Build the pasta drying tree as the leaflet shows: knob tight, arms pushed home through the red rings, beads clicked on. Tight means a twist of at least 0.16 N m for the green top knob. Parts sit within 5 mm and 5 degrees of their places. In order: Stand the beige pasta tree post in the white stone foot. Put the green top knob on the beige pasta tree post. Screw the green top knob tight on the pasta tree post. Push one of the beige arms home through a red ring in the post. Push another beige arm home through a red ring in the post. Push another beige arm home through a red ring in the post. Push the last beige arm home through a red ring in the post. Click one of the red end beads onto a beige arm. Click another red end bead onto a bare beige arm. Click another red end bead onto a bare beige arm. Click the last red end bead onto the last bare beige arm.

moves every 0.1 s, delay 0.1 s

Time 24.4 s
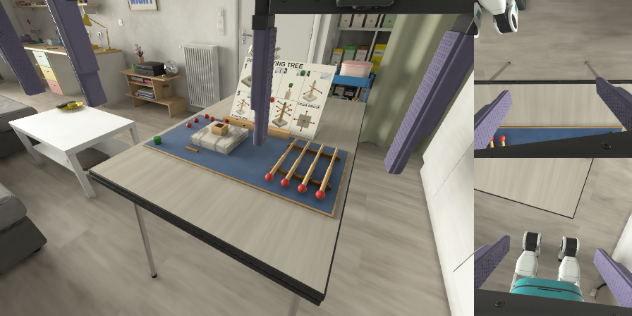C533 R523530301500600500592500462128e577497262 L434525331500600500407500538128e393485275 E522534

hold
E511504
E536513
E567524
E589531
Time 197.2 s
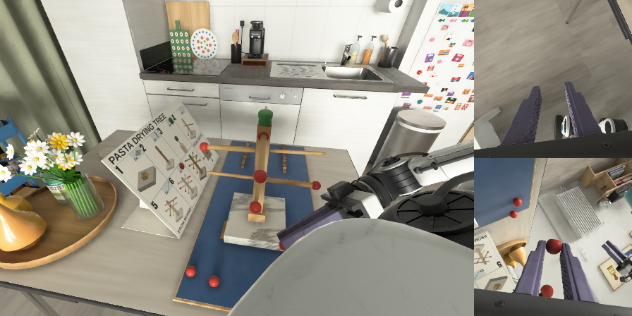C535 R523589312412537471499435424023e610508294 L390572227481597516547495588036e399519143 E450536

R529455525478509497500
R527457530479509497500
R525458533480508497500
R523459536481507497500
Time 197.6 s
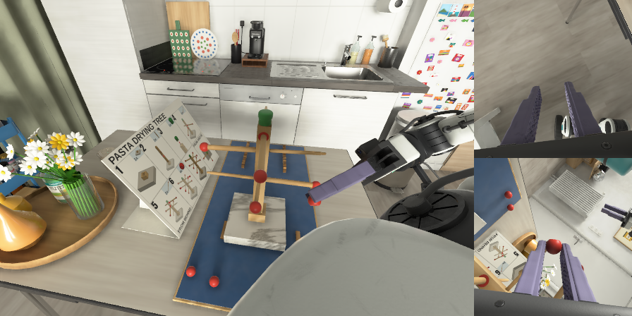C535 R535570323410533472484415450023e605496289 L390572227481597516547495588036e399519143 E450536

R521462540482507497500
R518465543483507497500
R515467547484506496500
R509471550486505496500
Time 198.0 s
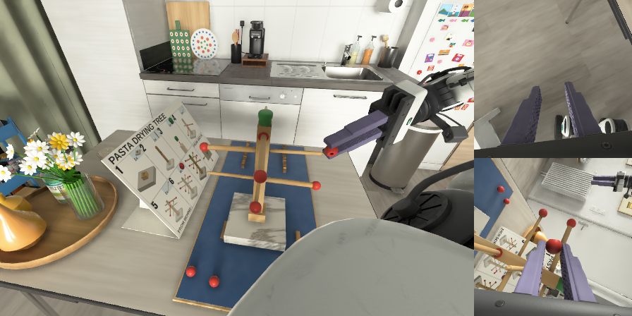C535 R544554340410532471474406476023e599492295 L390572227481597516547495588036e399519143 E450536

R504477553487504495500
R497484555488504495500
R490490555489504495500
R483498553491503495500e479527545
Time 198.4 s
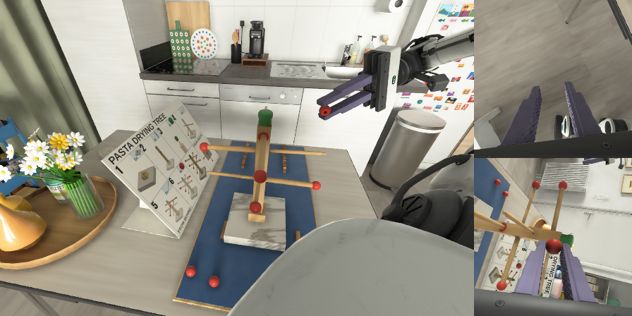C535 R545545363411535469465407496023e594496312 L390572227481597516547495588036e399519143 E450536

R478505550494502495500
R478509541496502496500
R480511532498502497500
R480511527499502497500
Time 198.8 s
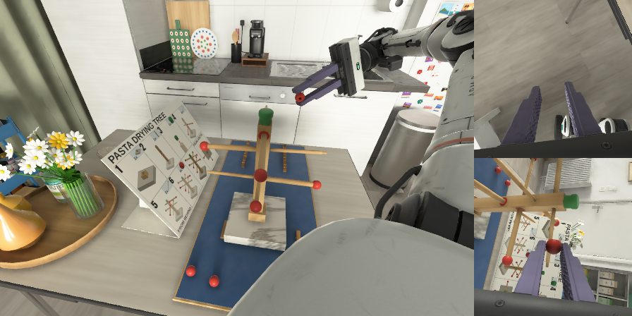C535 R536546383414539466457410505023e584508330 L390571227481597516547495588036e399519143 E450536

R480513524500501497500
R481514522500501498500
R481514520500501498500
R480514518501501498500
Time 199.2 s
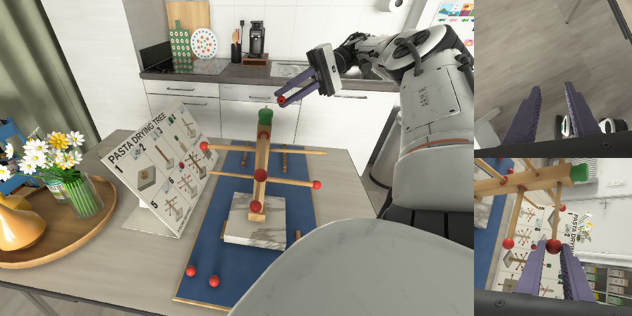C535 R527552392416543466453412507023e574517340 L390571227481597516547495588036e399519143 E450536

R483513512501501498500
R489509506
R495504503
hold
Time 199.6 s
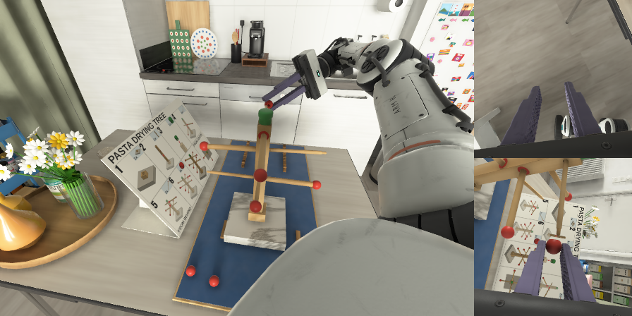C535 R520556397417545467451413506023e565522345 L390571227481597516547495588036e399519143 E450536

hold
hold
R499499499500499499500
R498498497
R497497496501498500500
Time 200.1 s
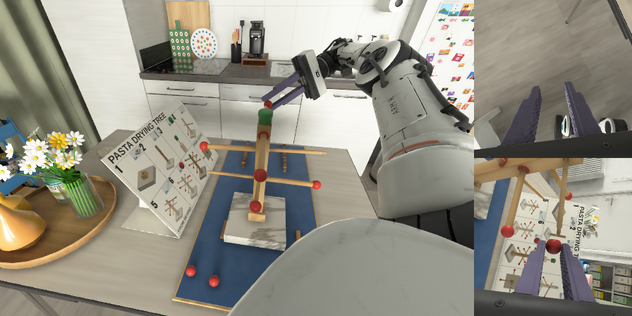C535 R520556397417545467450413506023e565522345 L390571227481597516547495588036e399519143 E450536

R497497496501498500500
R498499496500499499500
R498500495
R499501495e510494495
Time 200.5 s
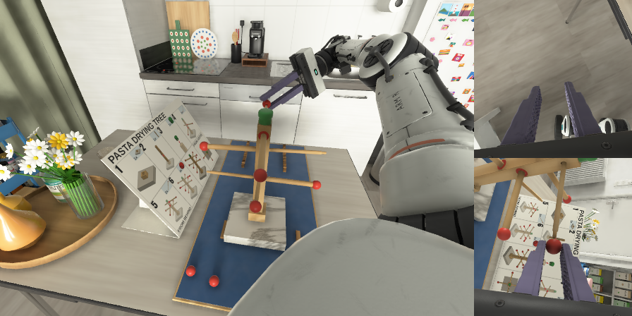C535 R519555395418546465450414504023e566519344 L390571227481597516547495588036e399519143 E450536

R500501496e509497496
R500503497499500500500
R500505497497500500500
R500507498496500501500
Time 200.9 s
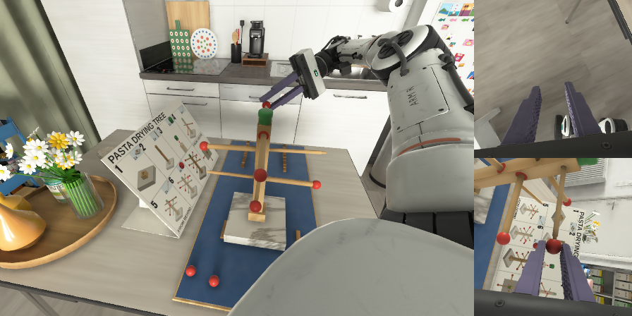C535 R518556393418546465450414505023e569517342 L390571227481597516547495588036e399519143 E450536

R500507498496500501500
R500505496
R499502494499500500500
R499501493
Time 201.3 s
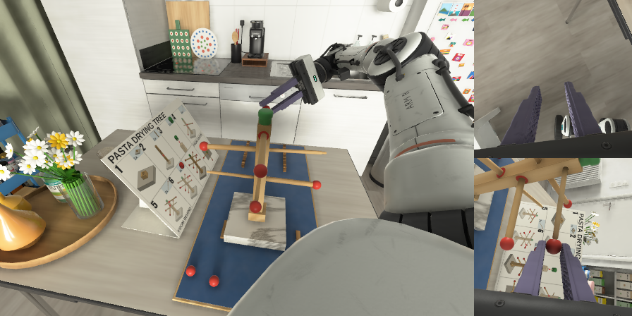C535 R518559392418543463451413509023e569519342 L390571227481597516547495588036e399519143 E450536

R499502494
R500503496
hold
R500504497
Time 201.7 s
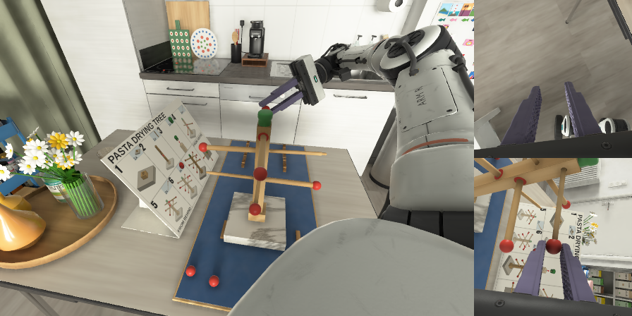C535 R518558390417542463451413510023e572517341 L390571227481597516547495588036e399519143 E450536

hold
hold
R501502498501499499500
R503501499502499498500
R503500501502499498500
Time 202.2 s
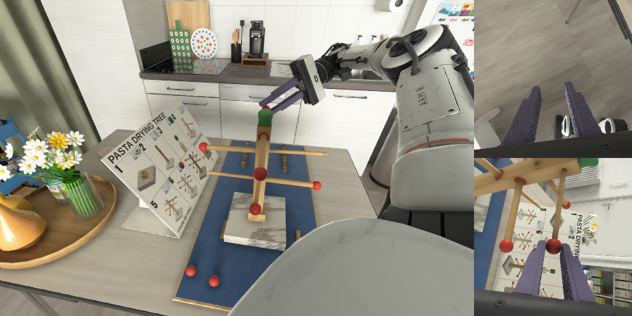C535 R518558390417543464451413509023e572517341 L390571227481597516547495588036e399519143 E450536

R503500503
R502500505
R501500506
R500500505
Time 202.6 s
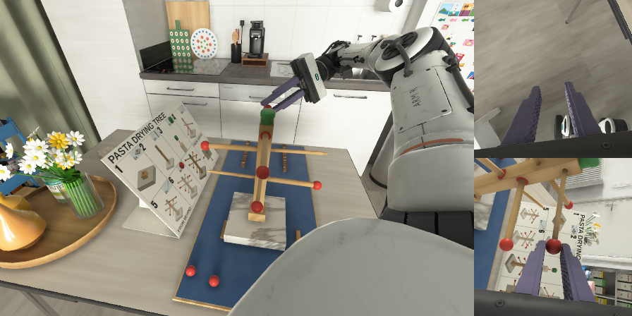C535 R519558392418545463450414508023e570518342 L390571227481597516547495588036e399519143 E450536

R500500504
R500500502501500500500
hold
hold
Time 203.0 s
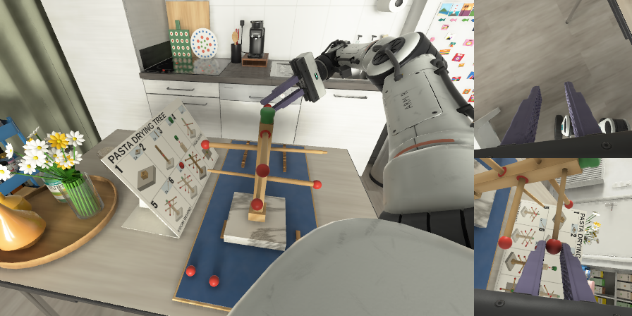C535 R519558393418545464450414507023e568519343 L390571227481597516547495588036e399519143 E450536

R500501501
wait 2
R500500500500500500515
R500500500500500500513
hold
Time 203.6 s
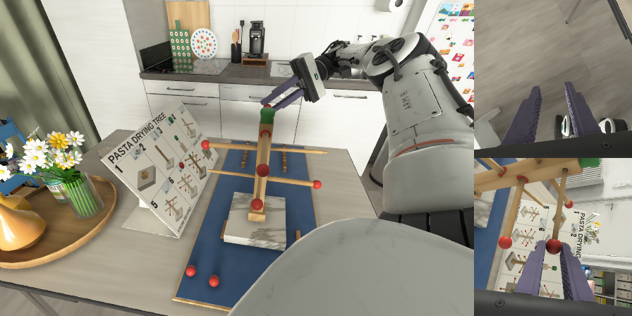C535 R519558393418545464450414507023e568520343 L390571227481597516547495588036e399519143 E450536

hold
hold
hold
hold
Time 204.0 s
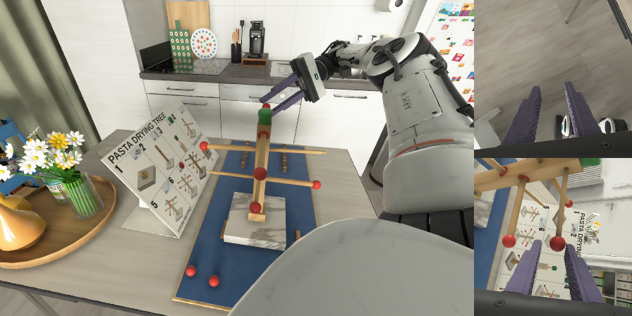C535 R519558393418545464450414507036e568520343 L390571227481597516547495588036e399519143 E450536

hold
hold
hold
hold
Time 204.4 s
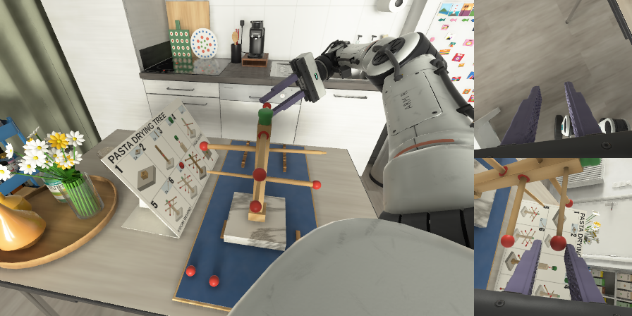C535 R519558393418545464450414507036e568520343 L390571227481597516547495588036e399519143 E450536

R503499500
R507496500
R512493499
R516490497
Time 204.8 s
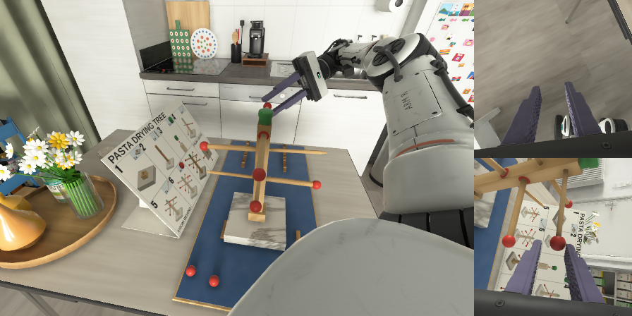C535 R522556393418545464450414507036e568520343 L390571227481597516547495588036e399519143 E450536

R517490493501499500500
R514491489501498501500
R509494484501497501500
R506496479501497502500e523484483
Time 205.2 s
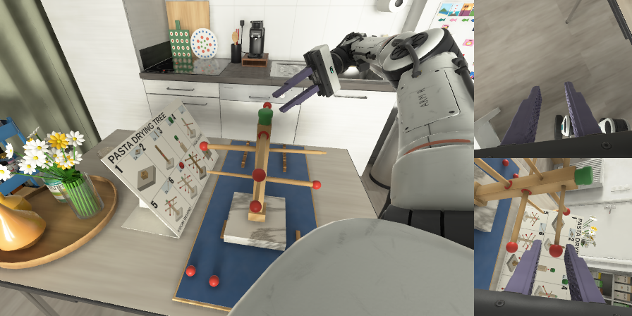C535 R528552389419545463450413505036e573518341 L390571227481597516547495588036e399519143 E450536

R505497475502497502500
R505496472502496502500
R506496465502495503500
R507496459503495504500
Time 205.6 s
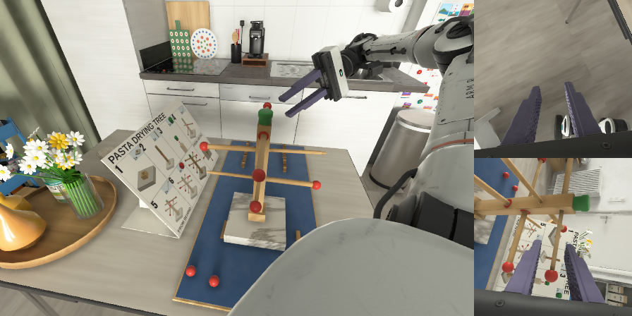C535 R530551378419543460453412500036e584511332 L390571227481597516547495588036e399519143 E450536

R507496452504494504500e517472467
R507496446504493505500e514472466
R505497444503492505500
R504499443504492505500
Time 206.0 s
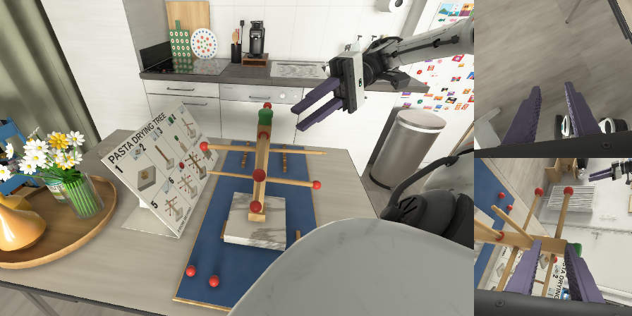C535 R533550355420539455460409491036e592500317 L390571227481597516547495588036e399519143 E450536

R501502443504492506500
R497504444504492506500
R492508446504492506500e506490472
R487512447504492506500
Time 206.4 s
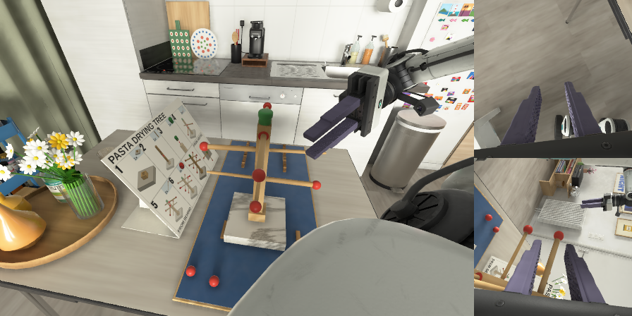C535 R533551333421535450469406483036e598493301 L390571227481597516547495588036e399519143 E450536

R480516451505493506500
R475519457506493506500
R472522463506493506500
R470522470506494505500
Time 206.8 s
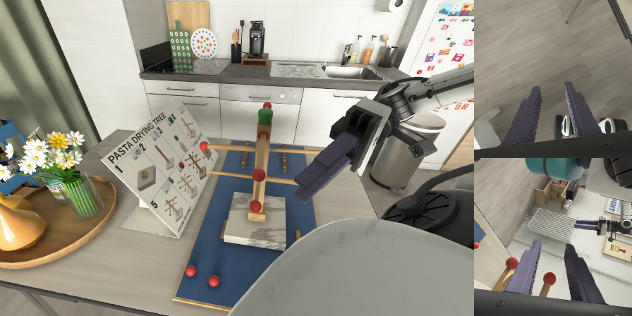C535 R522559309424531443483406472036e601493293 L390571227481597516547495588036e399519143 E450536

R477518480505496503500
R485511490503498502500
R493505496502499501500
R498502500
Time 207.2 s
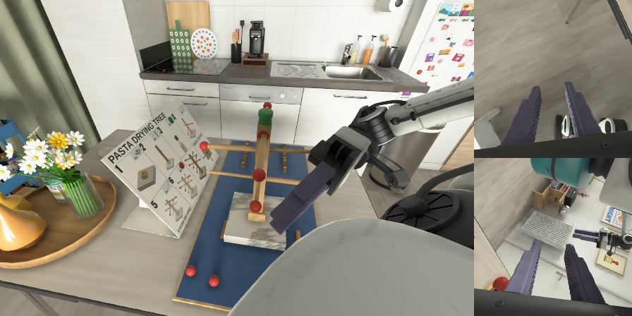C535 R513565301425530441489407466036e603497297 L390571227481597516547495588036e399519143 E450536

hold
hold
hold
B499500495
B497500487
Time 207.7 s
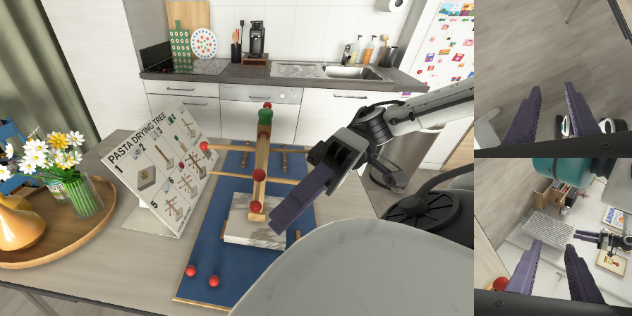C535 R513566301425531441489407465036e603497298 L390571227481597516547495588036e399519143 E450536

B495500478
R501500500 B494500469
L500500501 B493500460
R501500500 B491500453
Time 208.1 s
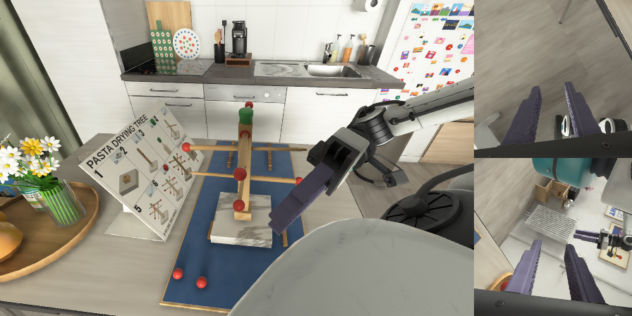C535 R513566301425531441489407465036e601497299 L390571227481597516547495588036e400519141 E450536

B490501446
B489501439
L500500500 B487501433
B486501429
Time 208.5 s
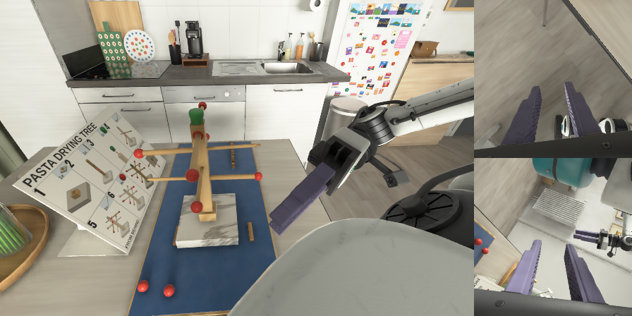C535 R514566301425531441489407465036e600497300 L390571228482597516547495588036e400519141 E450536

R501500500500501500500 B486501426
L500500500 B486501423
B486501421
B485501421
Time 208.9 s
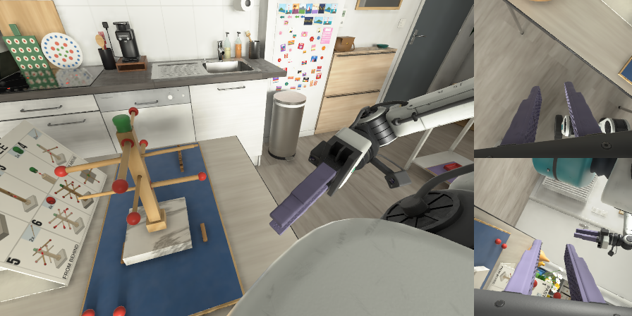C535 R514566301425531442489407465036e600497300 L390571228482597516547495588036e401519140 E450536

R500500499 B485501422
B486501424
L500500500 B486501426
B487501430
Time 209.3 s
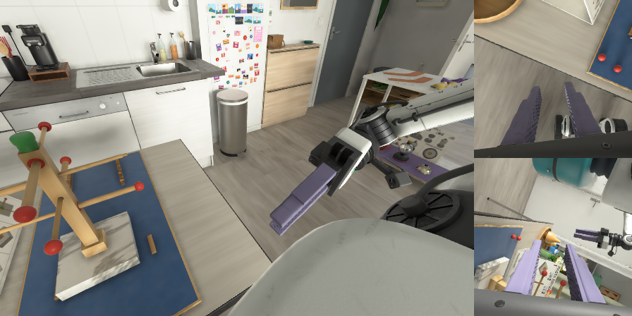C535 R514566301425531442489407465036e600497300 L390571228482597515547495588036e400519141 E450536

B488501435
B489501440
R499500500 B490500447
R499500500500499500500 B491500454
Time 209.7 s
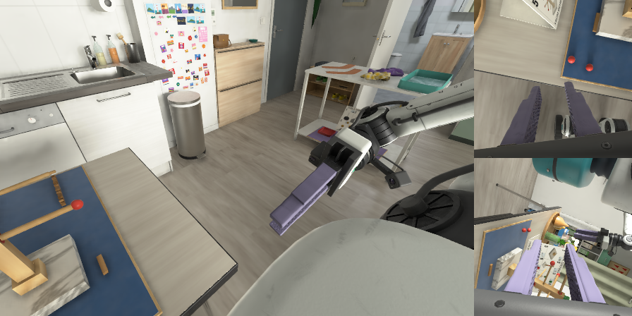C535 R514566301425531442489407465036e601497299 L390571228482597515547495588036e400519141 E450536

B493500462
L500500499 B495500470
B496500479
B498500488
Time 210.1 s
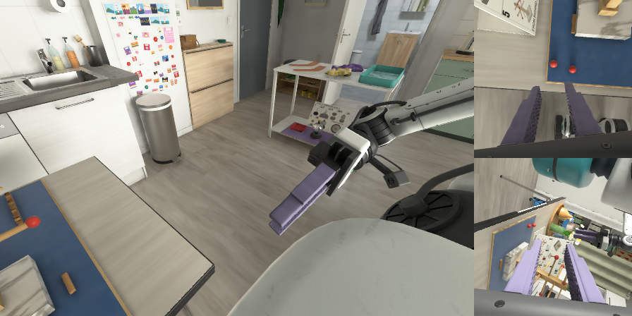C535 R513566301425531442489407465036e602497298 L390571227481597516547495588036e399519142 E450536

L499500499
R499500500
hold
hold
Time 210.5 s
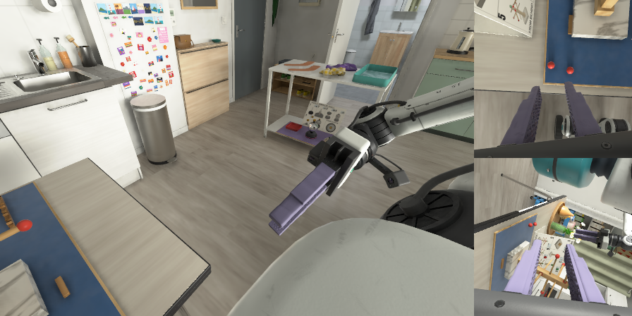C535 R513566301425531442489407465036e603497297 L390571227481597516547495588036e399519143 E450536

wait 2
E505500
E525500
E556500
E589500
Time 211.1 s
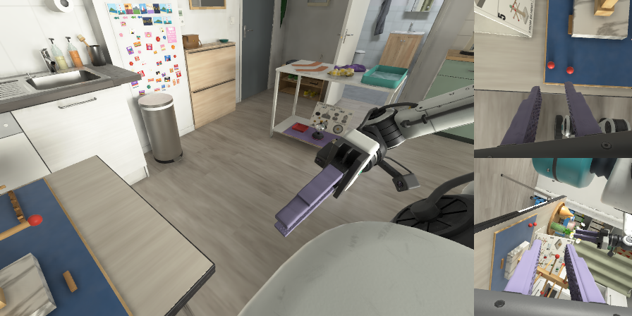C535 R517566300422531446487407466036e607497291 L390571234482597517552495585036e394519149 E453536

E615500
E627500
E624500
E605500
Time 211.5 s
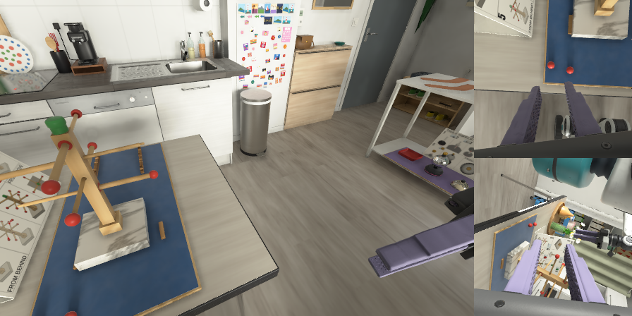C535 R549566283405531489472407476036e623497233 L405571285492597523586495550036e368519208 E482536

E572500
hold
hold
hold
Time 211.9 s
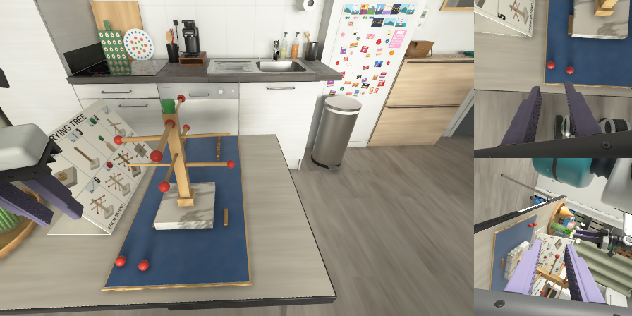C535 R562566265407531519466407486036e618497195 L426571311500597524597495522036e368519249 E499536

hold
hold
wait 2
R494504504502499499500
R486509508504497499500
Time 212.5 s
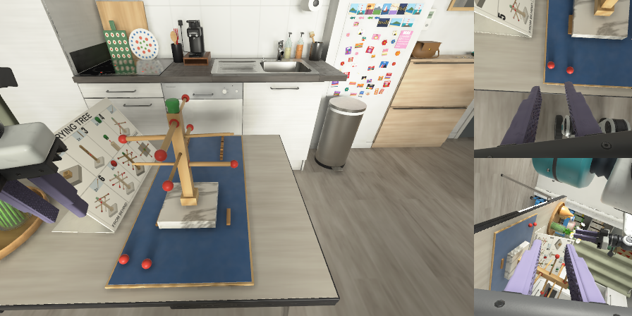C535 R563566265407531520466407485036e618497194 L427571311500597524598495521036e368519250 E500536

R475516515508494498500
R465522522512491497500
R459526524513490497500
R456527525513491497500
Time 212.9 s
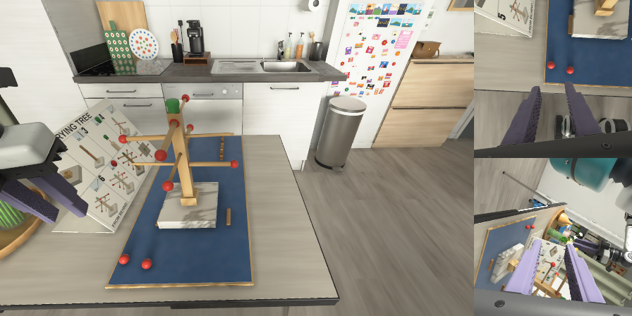C535 R550574272406532513466411469036e627507202 L427571311500597524598495521036e368519250 E500536

R455526525514491497500
R454526524514491497500
R454525525514492497500
R454524526515493497500
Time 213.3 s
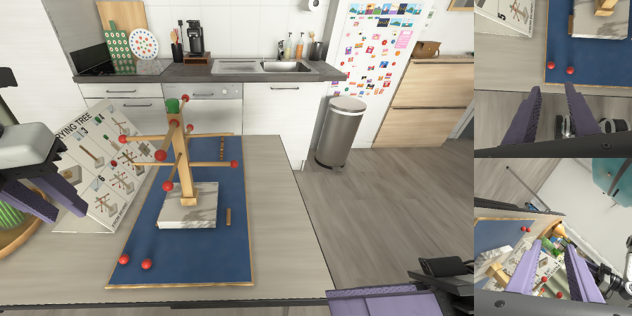C535 R529586283406533505469421446036e637531223 L427571311500597524598495521036e368519250 E500536

R454523526515493497500
R454523525515493497500e477556548
R453525524515492497500e472545548
R452525524515492497500
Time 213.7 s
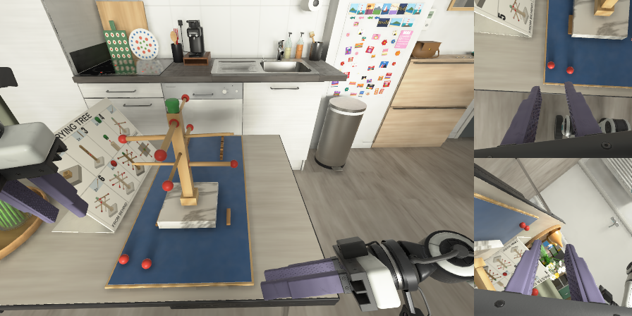C535 R508596294406535501475437426036e631561244 L427571311500597524598495521036e368519250 E500536

R452525524515493497500
R453525524516493497500
R453525524517493497500
R453525525517493496500
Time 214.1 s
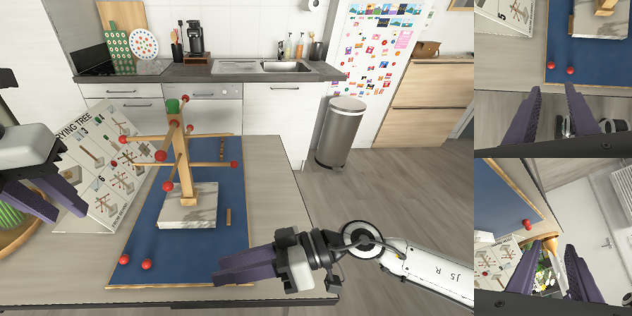C535 R487607305408538498484457411036e614577263 L427571311500597524598495521036e368519250 E500536

R453526525517492496500
R454526524518492496500
R456525524518493496500
R460524523517493496500
